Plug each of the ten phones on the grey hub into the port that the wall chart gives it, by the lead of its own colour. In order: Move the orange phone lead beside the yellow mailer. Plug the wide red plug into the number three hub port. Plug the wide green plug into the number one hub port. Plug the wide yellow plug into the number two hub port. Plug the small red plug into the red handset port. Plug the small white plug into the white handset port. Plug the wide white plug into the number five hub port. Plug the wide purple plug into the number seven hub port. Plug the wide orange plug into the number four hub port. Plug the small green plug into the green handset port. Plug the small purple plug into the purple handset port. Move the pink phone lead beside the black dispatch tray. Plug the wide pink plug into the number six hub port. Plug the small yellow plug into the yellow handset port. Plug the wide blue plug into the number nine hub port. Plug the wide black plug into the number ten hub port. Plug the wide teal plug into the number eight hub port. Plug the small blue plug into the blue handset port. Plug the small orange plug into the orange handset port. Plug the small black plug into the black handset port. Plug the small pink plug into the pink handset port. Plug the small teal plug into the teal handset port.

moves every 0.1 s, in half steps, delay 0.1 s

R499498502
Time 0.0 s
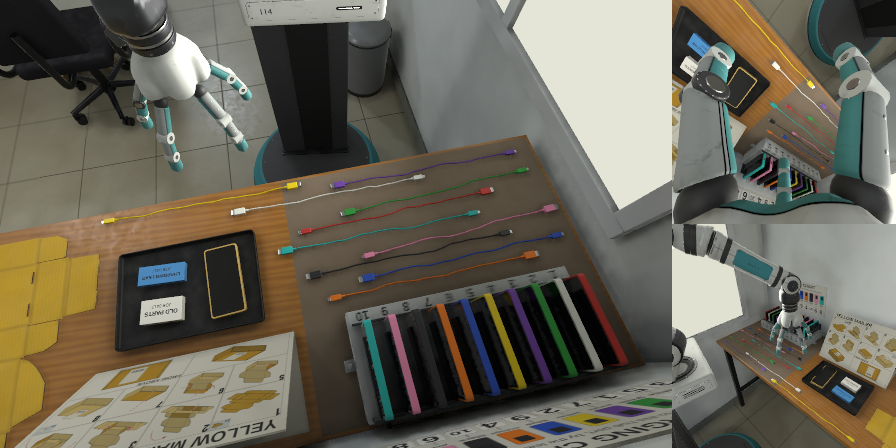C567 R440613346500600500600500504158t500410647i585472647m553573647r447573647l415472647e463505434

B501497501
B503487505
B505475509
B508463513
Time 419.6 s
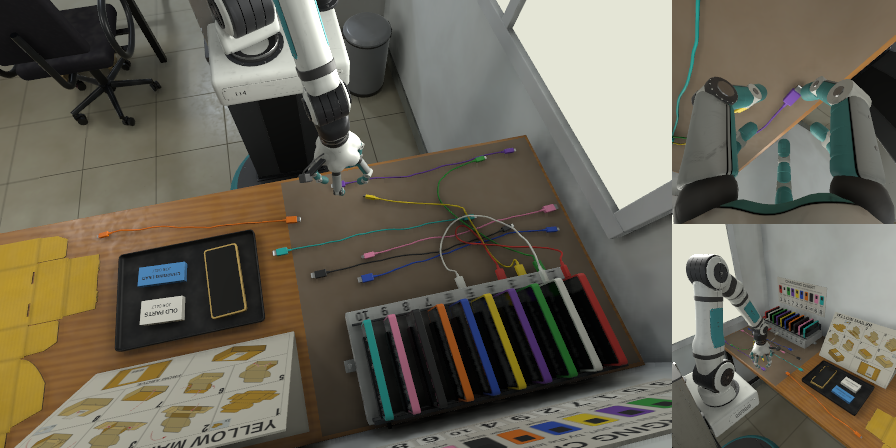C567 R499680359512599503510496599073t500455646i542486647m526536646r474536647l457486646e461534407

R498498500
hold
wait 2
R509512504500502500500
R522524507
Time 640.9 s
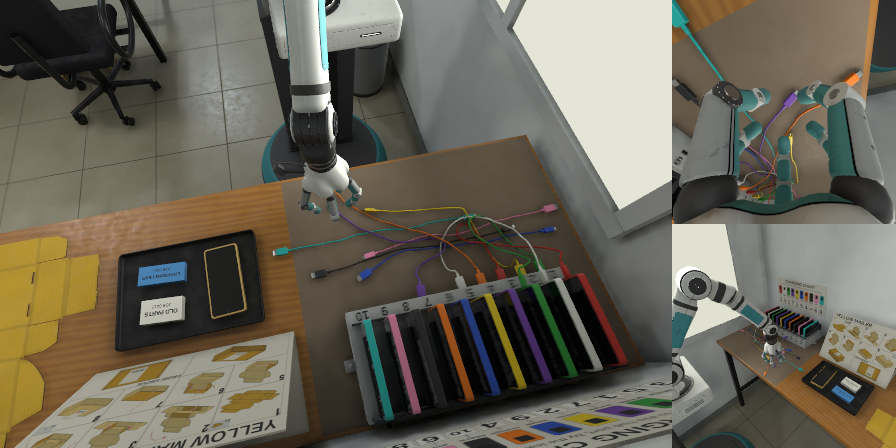C567 R494680341509599492587496550062t500461647i537487647m523531647r477531647l463489646e484546418

hold
hold
R508512498
R517524494498502500500
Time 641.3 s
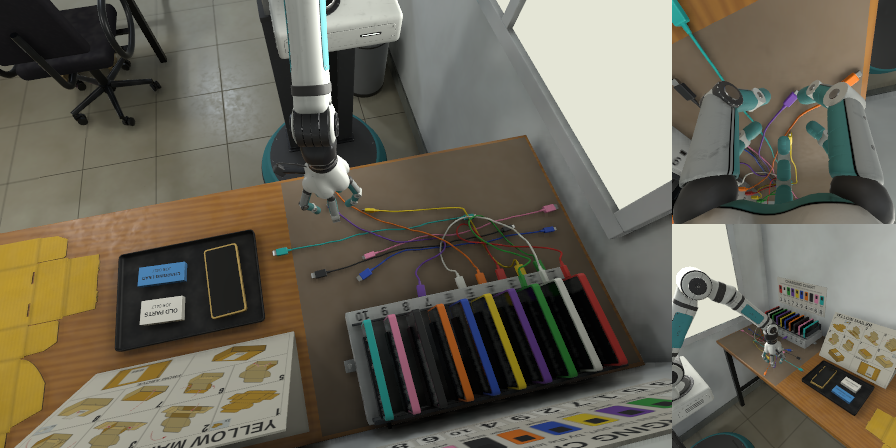C567 R494680341509599492586496550062t500461647i537487647m523531647r477531647l463489646e484546418

R517524494
R514518497
R506518499500500498500
R500522500
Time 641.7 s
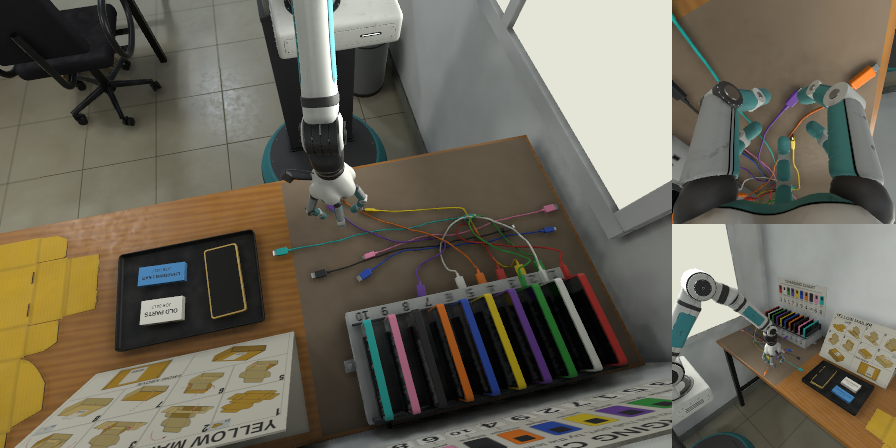C567 R497685340508599491587497549062t500461647i537487647m523531647r477531647l463489646e485548414

R498522500
R498516500
R499508502
Ri500500501
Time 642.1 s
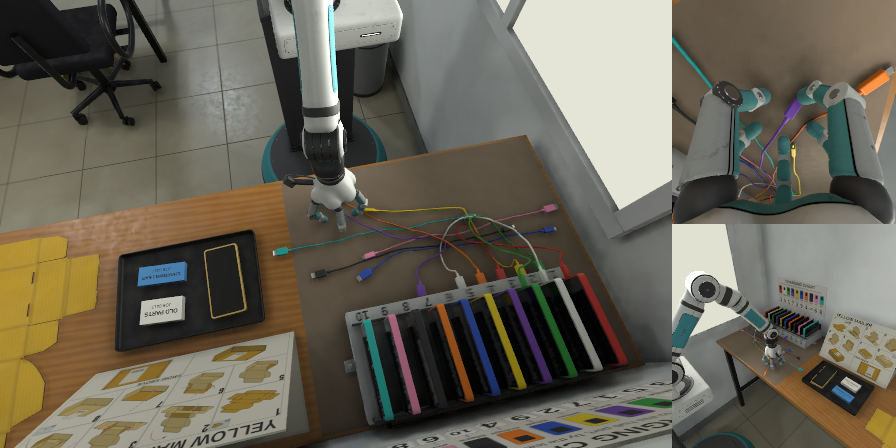C567 R497690339509599491587497549062t500461647i536488646m523531647r477531647l463489646e486551412

Ri501500501
hold
hold
R500490502
R500480500i502500502
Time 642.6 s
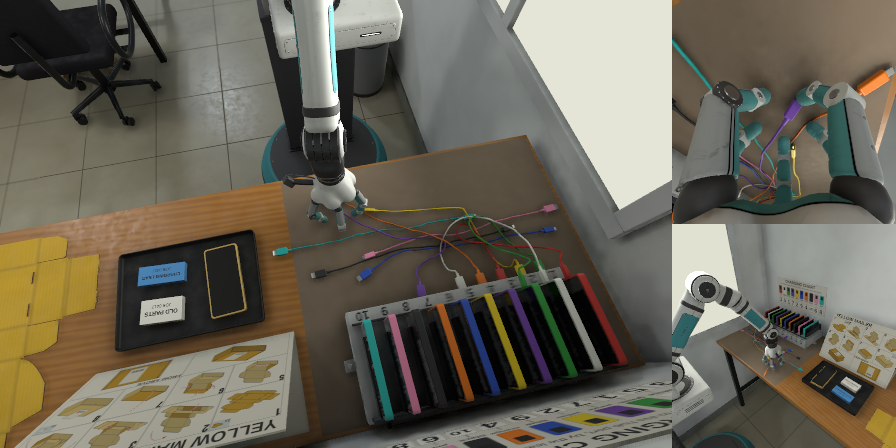C567 R497689339509599492587497549062t500461647i537488646m523531647r477531647l463489646e486550412

R503482497i501500501
R505490495
R505496495i499500499
hold
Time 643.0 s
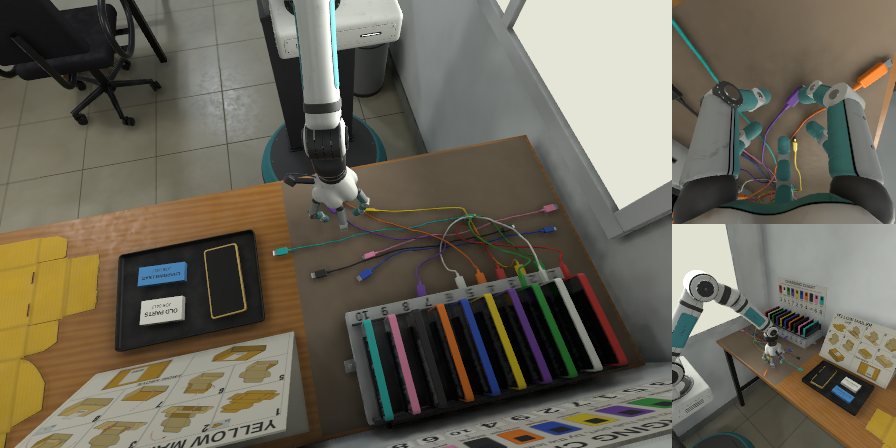C567 R498687338509599491587497549062t500461647i538488647m523531647r477531647l463489646e486550413

R499504502
R497510503
R499514502
R500516500
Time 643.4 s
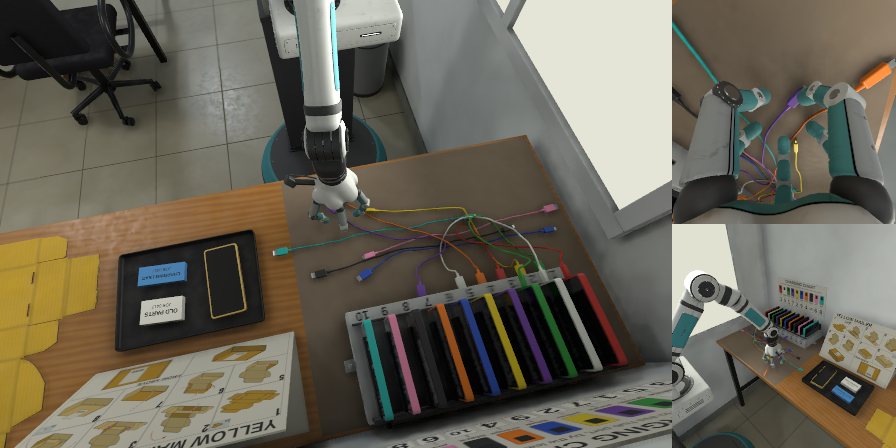C567 R498688338509599491587497549062t500461647i536489645m523531647r477531647l463489646e486550412

R500516500
Ri502499503
hold
Ri503498505
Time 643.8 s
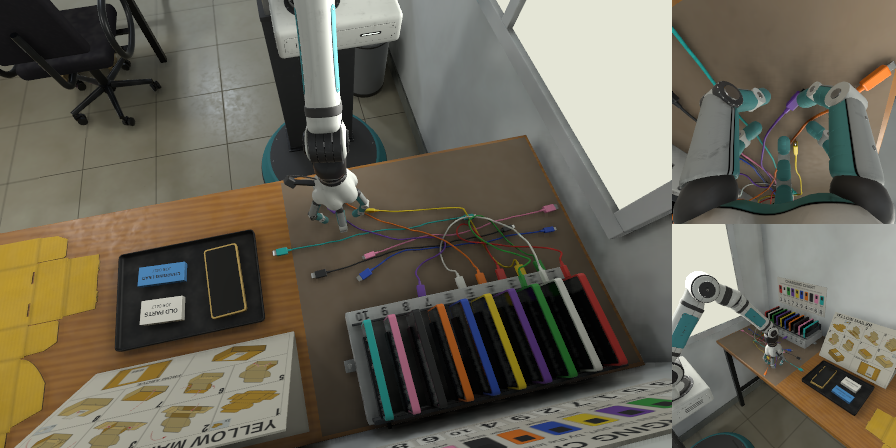C567 R498688338508599492587497549062t500461647i535489644m523531647r477531647l463489646e486551411

R502510500i504498505
R502502500i505497505
R500494502
R493490506
R484488510i504497502
